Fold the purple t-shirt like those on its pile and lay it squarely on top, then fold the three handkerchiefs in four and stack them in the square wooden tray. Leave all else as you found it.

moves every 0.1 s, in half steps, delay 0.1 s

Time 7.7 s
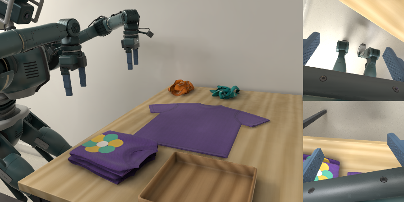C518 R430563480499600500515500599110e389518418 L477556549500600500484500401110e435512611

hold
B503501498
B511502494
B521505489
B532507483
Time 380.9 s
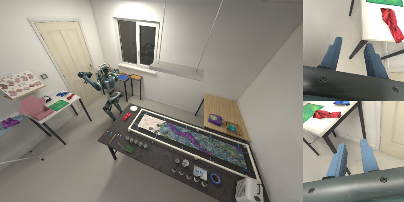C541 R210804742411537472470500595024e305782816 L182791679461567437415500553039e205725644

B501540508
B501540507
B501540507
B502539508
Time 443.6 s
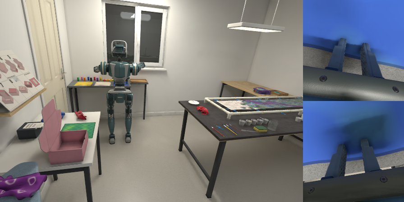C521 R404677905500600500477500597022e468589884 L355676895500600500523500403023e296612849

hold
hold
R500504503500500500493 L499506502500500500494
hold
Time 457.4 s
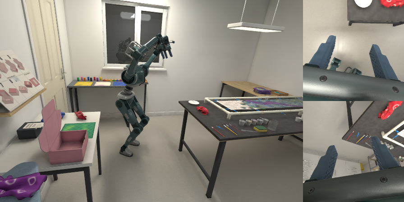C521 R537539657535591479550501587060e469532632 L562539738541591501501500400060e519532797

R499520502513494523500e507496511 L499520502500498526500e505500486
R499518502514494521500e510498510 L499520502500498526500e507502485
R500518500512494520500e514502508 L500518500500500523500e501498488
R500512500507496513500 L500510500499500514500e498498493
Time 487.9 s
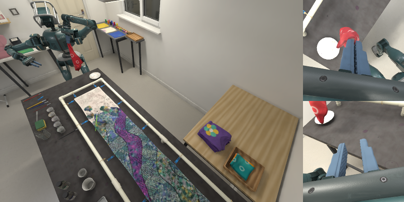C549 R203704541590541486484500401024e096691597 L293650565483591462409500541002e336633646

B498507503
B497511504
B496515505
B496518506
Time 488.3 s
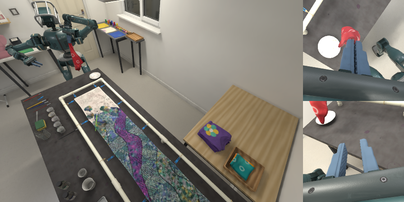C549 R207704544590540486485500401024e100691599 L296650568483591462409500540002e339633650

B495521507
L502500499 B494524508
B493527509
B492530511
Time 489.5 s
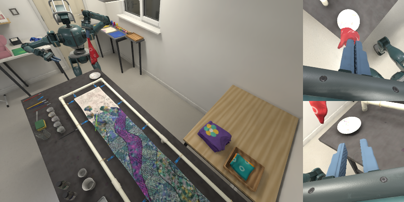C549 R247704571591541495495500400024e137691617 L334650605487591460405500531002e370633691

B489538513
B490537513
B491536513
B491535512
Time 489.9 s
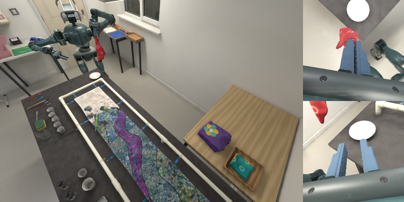C549 R263704584591540499499500400024e151691624 L349650621488591460404500528002e381633709

B491533511
B492531510
B493529510
B493526509
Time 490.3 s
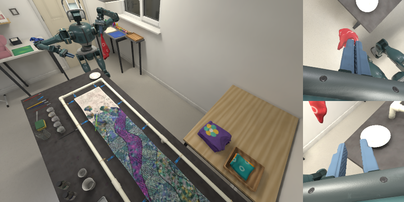C549 R276704595591541502502500400024e162691632 L360650635490591459403500524002e390633723

B494523508
B495520507
B496516506
B497512504
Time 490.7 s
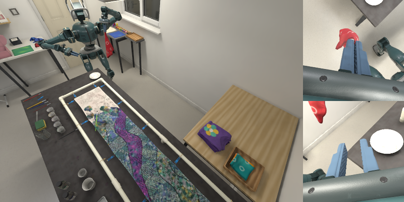C549 R284704603591541504504500400024e168691636 L368650644490591459403500522002e394633731

B498509503
B498506502
hold
B502503500
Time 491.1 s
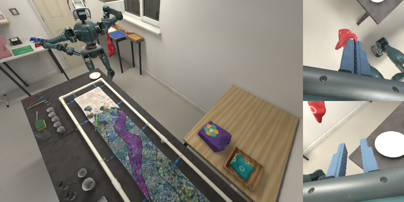C549 R288704606591541505505500400024e172691638 L371650648491591459402500521002e396633736

B506506501
B509511503
B511516504
B514520504
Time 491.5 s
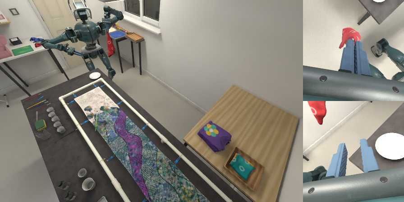C549 R293704606591540505506500400024e178691637 L376650648491591459402500521002e402633737

B517523504
B519526505
B521529506
B523532507
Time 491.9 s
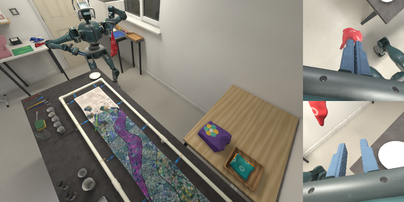C549 R307704607591540506507500400024e192691636 L389650650492591459402500519002e415633739

B525535507
B526537508
B527537508
B528538508
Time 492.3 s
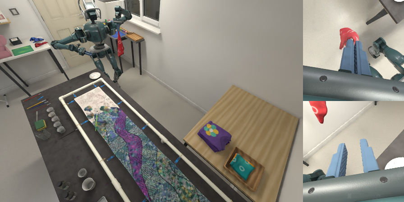C549 R328704608591541509509500400024e213691635 L410650654493591459401500517002e433633743

B528538508
B528539508
B527538508
B527537508
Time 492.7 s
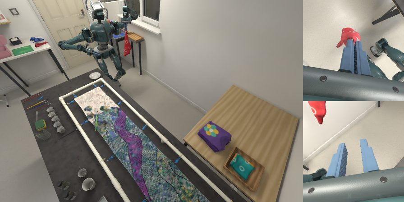C549 R351704610591541511512500401024e236691635 L431650658494591458401500515002e453633748

B526535507
B524533507
B522531507
B521529506
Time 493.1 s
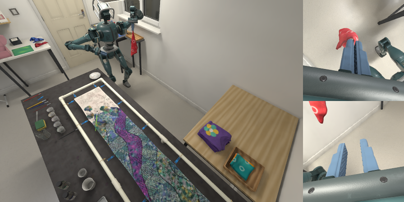C549 R372704613591541513514500401024e255691634 L451650662494591458401500513002e470633752

B518525505
B516521504
B512517504
B510514503
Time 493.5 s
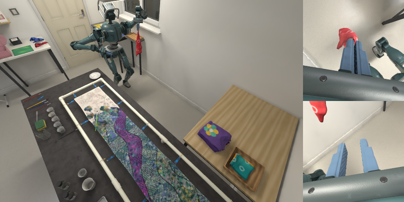C549 R385704614590541514515500401024e266691634 L463651665495591458401500511002e479633754

B507509502
B504505501
B503501500
B508500500
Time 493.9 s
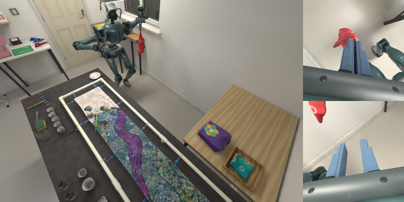C549 R391704615590541515516500401024e272691634 L469650666495591458401500511002e485633756

B517501500
B528502500
B537503499
B545503499
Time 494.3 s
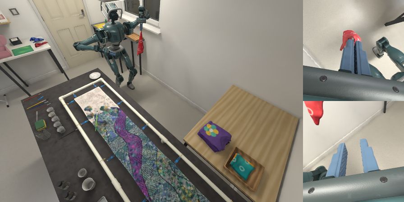C549 R397704610590540514516500401024e280691627 L475650660495591458401500511002e493633748

B552504500
B558504500
B563505500
B567505499
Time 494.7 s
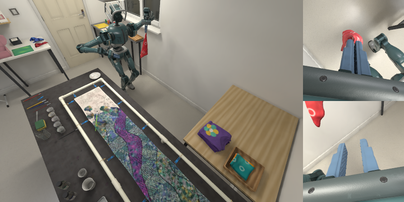C549 R414704594590541514516500401024e298691611 L492650645495591458401500511002e511633732

B568505499
B569504499
B569504500
B568505500
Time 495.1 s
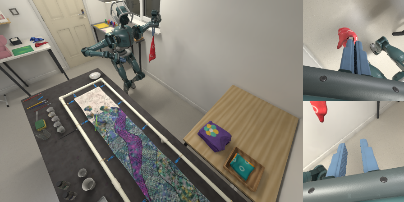C549 R433704577590541514515500401024e314691596 L512650627495591458401500511002e528633717

B566505500
B561504499
B556504499
B548503500
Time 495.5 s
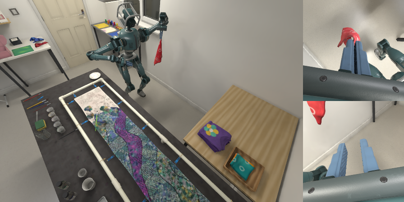C549 R457704555590541514515500401024e340691574 L535651606495591458401500511002e553633694

B541503500
B534502500
B525502500
B516501500
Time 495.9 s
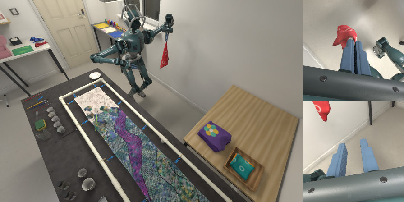C549 R468704545590541514515500401024e349691565 L546651595495591458401500511002e563633685

hold
B504500500
B507499500
B514499500
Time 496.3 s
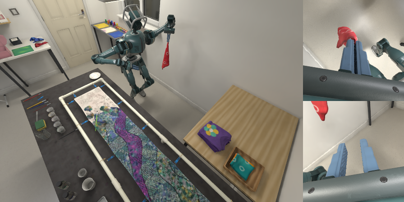C549 R471704542590540514515500401024e353691561 L549650592495591458401500511002e566633681

B520498500
B526498499
B532497499
B537497500
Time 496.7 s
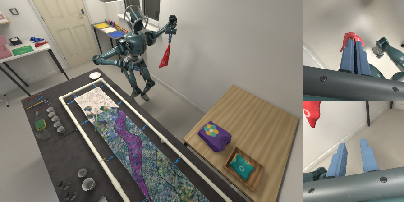C549 R477704535590540514515500401024e359691553 L555650585495591458401500511002e573633673

B541496500
B546496499
B551496499
B555496500
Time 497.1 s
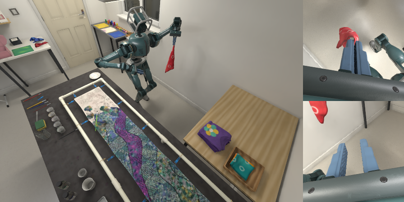C549 R488704520590540514515500401024e371691538 L567650570495591458401500511002e585633658

B559495500
B561494499
B564494499
B567494499
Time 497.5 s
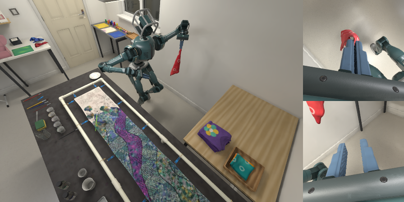C549 R504704500590541514515500401024e388691518 L583650550495591458401500512002e602633637

B570494499
B572494499
B574494499
B574493499
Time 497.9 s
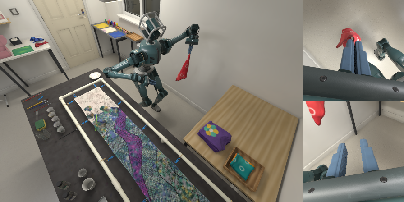C549 R523704476590541513514500401024e407691494 L602650526495591458401500512002e621633612

B574493499
B574493499
B574494499
B573494499
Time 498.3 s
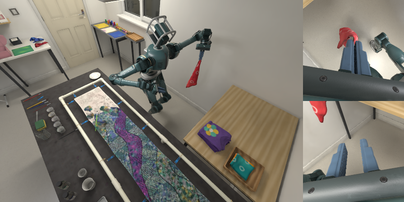C549 R543704451590541513514500401024e427691469 L622650500495591458401500512002e641633587

B572494499
B570494500
B568494500
B565494499
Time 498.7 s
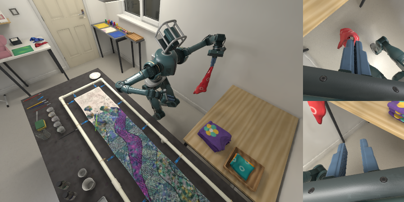C549 R562704426590541513514500401024e445691445 L641650476495591458401500512002e660633563

B562495499
B558495499
B554495499
B550495499
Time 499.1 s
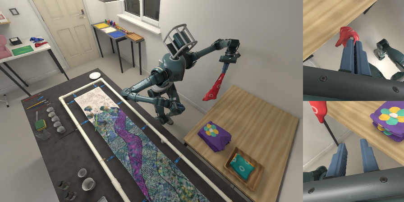C549 R576704408590541513514500401024e458691430 L655650457494591458401500513002e673633547

B546496500
B541497500
B536497500
B531497499
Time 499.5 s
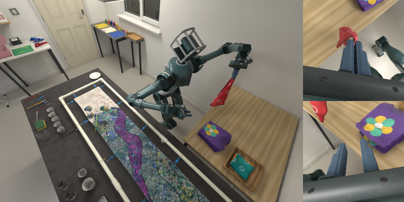C549 R590704391590541513514500401024e472691411 L669651440494591458401500513002e687633528

B526498499
B520498500
B514499500
B508499500
